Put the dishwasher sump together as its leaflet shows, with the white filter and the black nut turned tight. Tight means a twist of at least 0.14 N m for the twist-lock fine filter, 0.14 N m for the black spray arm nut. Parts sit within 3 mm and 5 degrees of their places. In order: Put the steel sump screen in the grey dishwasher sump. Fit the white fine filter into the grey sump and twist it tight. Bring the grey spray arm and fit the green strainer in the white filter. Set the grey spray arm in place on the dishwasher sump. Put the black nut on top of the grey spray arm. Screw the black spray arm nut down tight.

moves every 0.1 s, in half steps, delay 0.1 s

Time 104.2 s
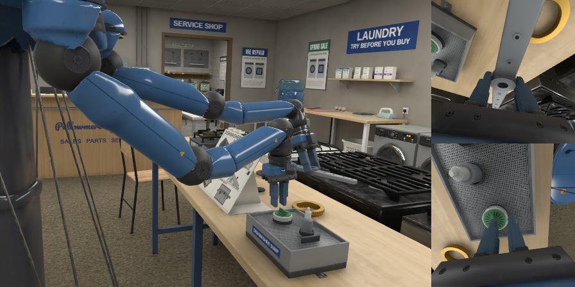C511 R550595503507600505407508465020e485555451 L590579548529590467574501567043e496523543

R432508448514500485500 L501502410500514500500
R427510442514500485500 L495502402499516498500
R423514440511500484500 L485502399499516498500
R422516438510500487500 L475502402500516500500
R423518440508500491500 L464502405500518500500
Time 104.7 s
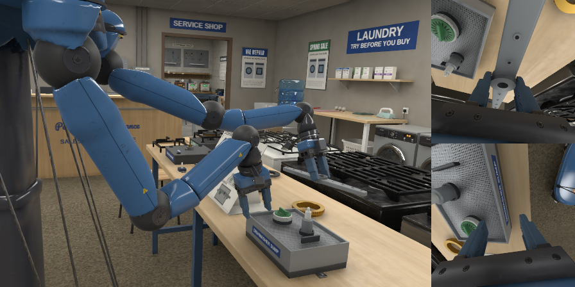C511 R532597488523596518409527468060e462577433 L589580523524590463583500555043e496532530

R424520441505500494500 L457502408500516500500
R430520445504500495500 L452502411500516500500
R438518454502500496500 L449502414500516500500
R454514464 L452506421498514501500
R469510475502500499500 L460512432498512501500
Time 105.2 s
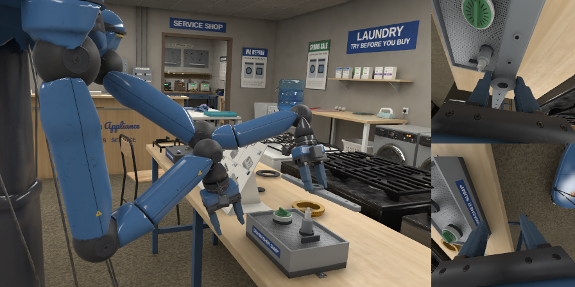C511 R512602472529593523412535470060e439585415 L577580497519590461591499542043e489547518

R484506489 L474516455500510500500
R496502498 L485520476
L494514492
hold
hold
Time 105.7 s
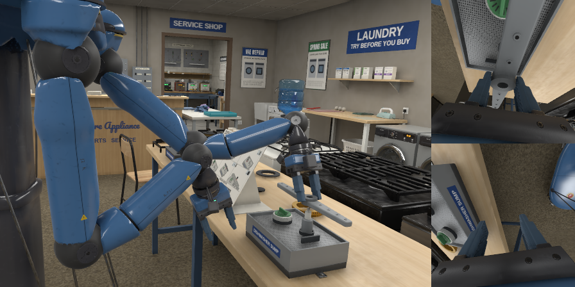C511 R508603469530592524412536470060e434585411 L571585486516590459593500535043e484553513

hold
hold
hold
L499510498498502501500
L500520497
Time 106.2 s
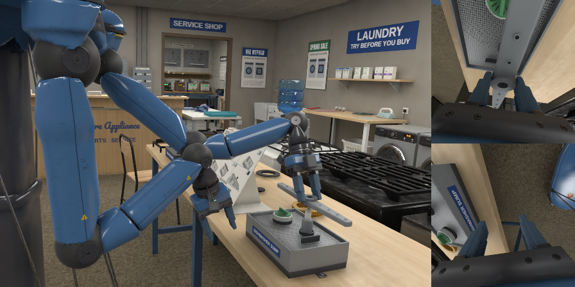C511 R508603469530593524412536470060e434585411 L571585486516590459594500535043e484553513

L499522498499502498500
L499520498
L500518500
L500516500
L498516501
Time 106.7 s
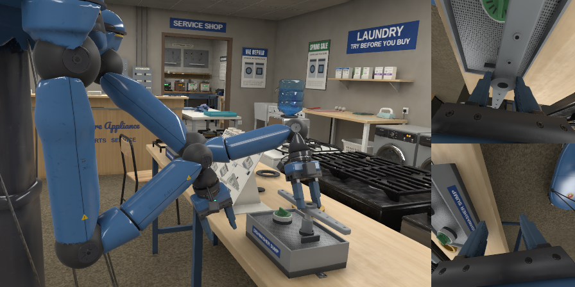C511 R508603469530593524412536470060e434585411 L571590485515590458594500534043e483554513

L500522500
L502522499
L500516500
L499508498
hold
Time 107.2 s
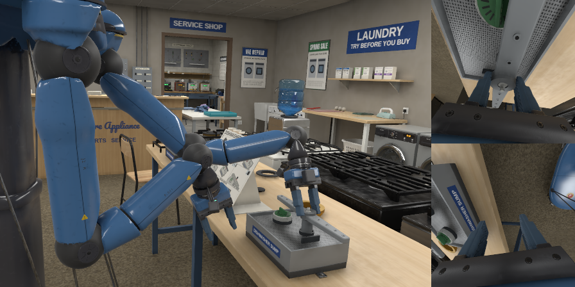C511 R508603469529593524412536470060e434585411 L571596486515590458594500534043e482555513

hold
L500502500
L500502500500500500519
hold
hold
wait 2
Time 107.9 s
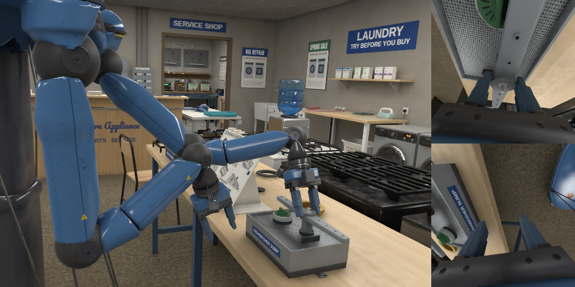C511 R508603469530593524412536470060e434585411 L570596485515589458594500534053e482555513

L500498500
hold
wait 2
L500482503
L497462510501498502496
L495452524502490503500
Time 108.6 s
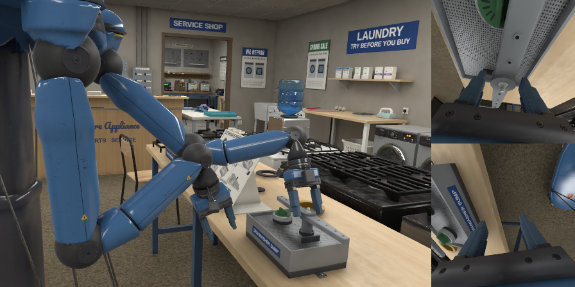C511 R508603469530593524412536470060e434585411 L570594486515589458594500534062e482555513

L491452542504482502500
L485468568506474498500
L482488590508468497500
L479500603506464498500
L478502605507462502500
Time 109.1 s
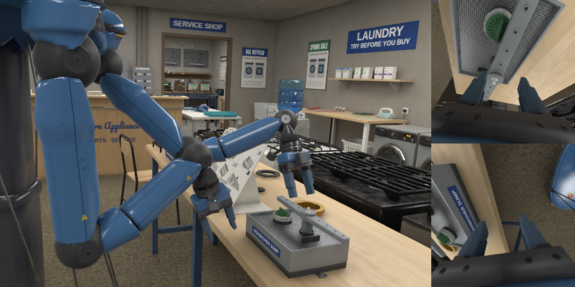C511 R508603469530593524412536470060e434585411 L568585501523591466585497552058e479559518

L477502604507464510500
L476502602507466517500
L474502596507468522500
L475504588507472527500
L477510579509472528500
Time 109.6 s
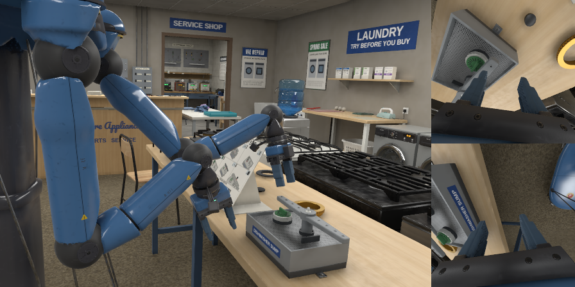C511 R508603469530593524412536470060e434585411 L561585529522596480563501578058e475561527

L478520571510470527500
L483542557512466523500
L486564542514464519500
L492576523514468512500
L496576508512476506500
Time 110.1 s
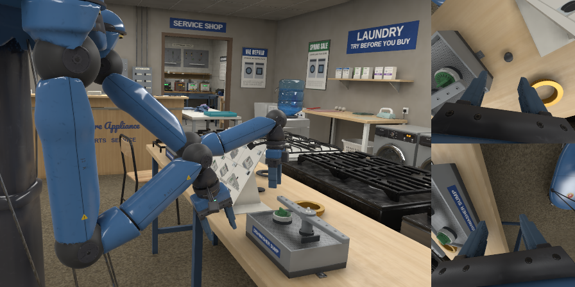C511 R508603469530593524412536470060e434585411 L555595547502600494535505594058e479557532

L498560501507484502500
L500540500503492500500
L499520498
L499506498502500499500
hold
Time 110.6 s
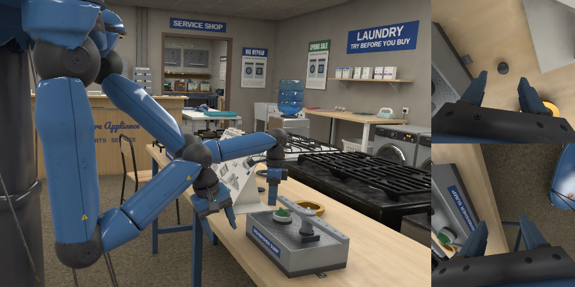C511 R508603469530593524412536470060e434585411 L555609549499600499522501598058e478558531

hold
hold
hold
L500518500
L500538500
L500552500
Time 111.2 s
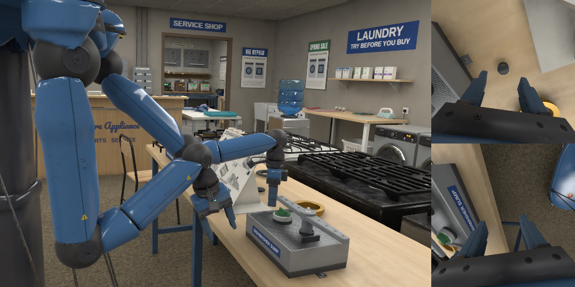C511 R508603469530593524412536470060e434585411 L555611549500600500522500598058e477559530

L501556502
L500550500
L500536500
L500518500
L500504500
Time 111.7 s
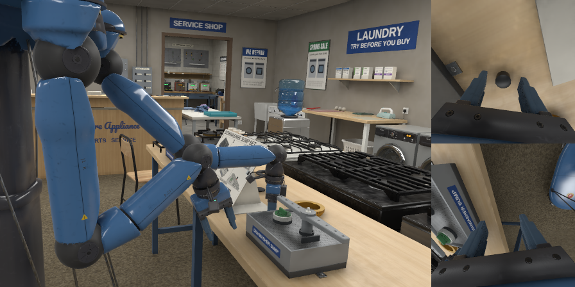C511 R508603469530593524412536470060e434585411 L555625549500600500522500598058e478558531

hold
L499500498500500500460
hold
L500500500
hold
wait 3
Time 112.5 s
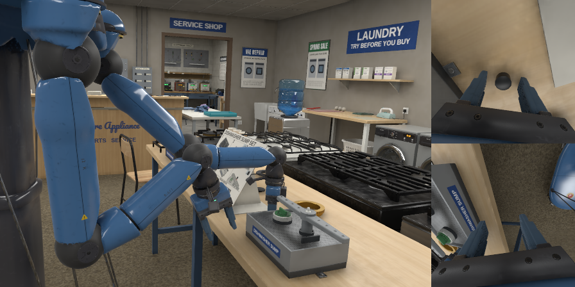C511 R508603469530593524412536470060e434585411 L555626549500600500522500598058e478558531

hold
hold
hold
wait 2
L500482500
L499460498500496500500
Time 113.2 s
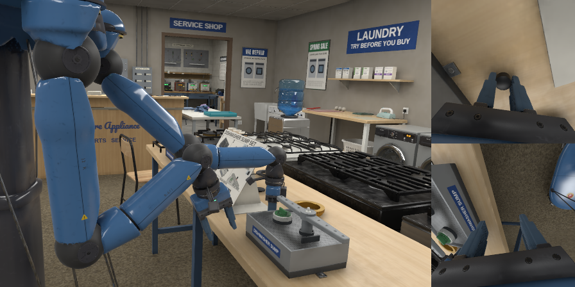C511 R508603469530593524412536470060e434585411 L555626549500600500522500598028e478558531

L494444492499482498500
L485438483499466496500
L473448467498452491500
L463460453496444488500
L455466446495444486500
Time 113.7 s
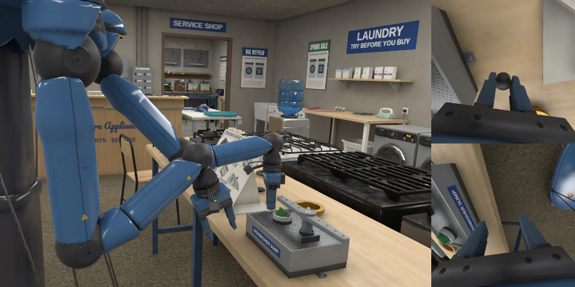C511 R508603469529593524412536470060e434585411 L552612545504600500498500600028e472564528

L453470443495444486500
L453472443492442486500
L457470442489442486500
L466470441488442487500
L476470441487440490500
